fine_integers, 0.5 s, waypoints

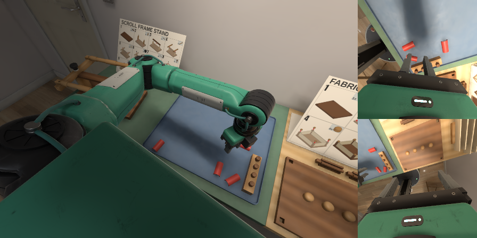R 462 -321 387, 0 0 -100, 0 -100 0, 110. L 435 51 140, 0 1 -100, 91 -41 -1, 32. Base. Head 37 53. Camera 115 43 649, 48 36 -80, 60 -80 0
46178,-32075,38704,31415,-1,-34,11000,43514,5105,14015,-26272,-16971,-67,3181,0,0,0,6389,9215

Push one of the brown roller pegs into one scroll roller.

46186,-32114,38704,31416,-1,-17,11000,43818,-5984,9739,-27390,-15278,-37,3181,2,1,-2,6363,9209
